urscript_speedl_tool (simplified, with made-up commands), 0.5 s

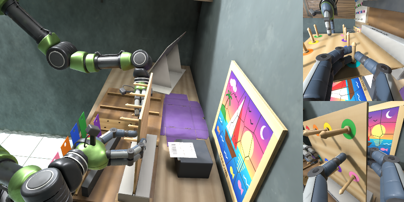R -5 387 460, 86 0 51, 51 0 -86, 29, tips 0 -24 146, 12 23 146, -12 23 146. L 1 451 675, 2 25 -97, 8 96 25, 2, tips 0 10 145, 12 -9 146, -12 -8 147. Base. Camera 614, 5 50 86, 100 -9 0

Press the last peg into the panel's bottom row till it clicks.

right: speedl(in_tool([-0.001, 0.002, 0.002, 0.00, 0.00, 0.00]), a=5)
right: rq_move(202)
right: set_thumb([0.000, 0.000, 0.000])
right: set_index([0.000, 0.005, 0.001])
right: set_middle([0.000, 0.006, 0.003])
left: speedl(in_tool([0.004, 0.000, 0.001, 0.00, 0.00, 0.00]), a=5)
left: rq_move(255)
left: set_thumb([0.000, 0.000, 0.000])
left: set_index([0.000, 0.000, 0.000])
left: set_middle([0.000, 0.000, 0.000])
set_base([0.000, 0.000, 0.000])
